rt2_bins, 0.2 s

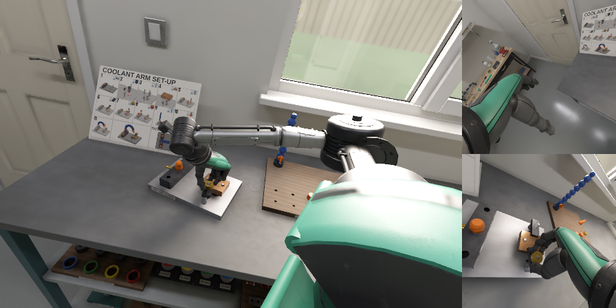R 425 -444 81, 0 -1 -100, -11 -99 1, 27, tips 12 24 124, 26 65 125, 6 67 125, -10 43 56, -22 41 51. L 556 -38 488, 0 0 -100, -100 0 0, 96, tips 15 12 123, 21 -106 124, 4 -106 125, -13 -107 122, -28 -104 102. Base. Head -53 26. Camera 136 -74 488, 45 -72 -53, -79 -60 14

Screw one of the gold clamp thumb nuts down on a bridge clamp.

0 128 127 128 128 128 200 159 129 128 128 127 129 128 128 128 128 128 127 131 128 128 129 128 128 128 128 128 128 0 128 128 128 128 128 128 128 128 128 128 128 128 128 128 128 128 128 128 128 128
